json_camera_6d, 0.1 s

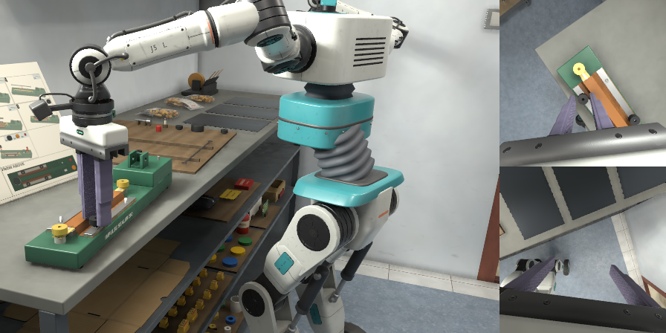R 223 -349 1896, -5 95 31, 72 -17 67, 128. L -267 84 889, -5 95 30, -77 -23 60, 33. Base. Camera 428, 5 -95 -30
{"right": {"position": [0.223, -0.349, 1.896], "rotation": [-0.688, -0.257, 0.679, 0.724, -0.173, 0.668], "gripper": 0.128}, "left": {"position": [-0.267, 0.084, 0.889], "rotation": [-0.638, 0.202, -0.743, -0.768, -0.232, 0.597], "gripper": 0.033}, "base": [0.000, 0.000, 0.000]}

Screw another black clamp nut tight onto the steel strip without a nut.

{"right": {"position": [0.223, -0.349, 1.896], "rotation": [-0.688, -0.257, 0.679, 0.724, -0.173, 0.668], "gripper": 0.128}, "left": {"position": [-0.268, 0.084, 0.889], "rotation": [-0.237, 0.284, -0.929, -0.970, -0.120, 0.210], "gripper": 0.033}, "base": [0.000, 0.000, 0.000]}
